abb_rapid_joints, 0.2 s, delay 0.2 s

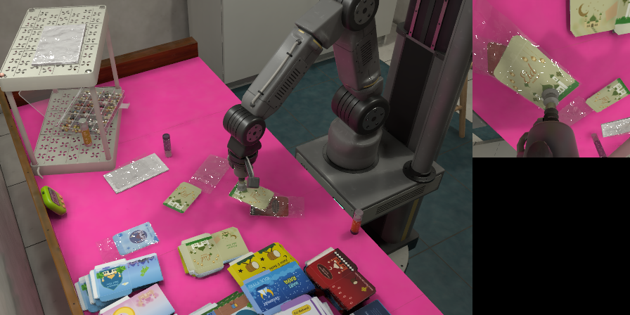R joints 1 11 8 121 -3 47 -81, 447 39 63, 3 0 -100, 100 -2 3, 0. Torso joints 268. Base. Camera 880 796 953, -36 -65 -67, -87 49 0
MoveAbsJ [1.3,11.0,7.8,120.8,-2.6,46.7,-80.5], vmax, fine, tool0;
g_MoveTo 0.0;
Set_torso [268.1];
Set_base [0.0,0.0,0.0];

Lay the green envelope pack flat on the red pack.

MoveAbsJ [2.0,12.8,11.3,129.5,-3.7,38.2,-97.9], vmax, fine, tool0;
Set_base [0.0,0.2,0.0];
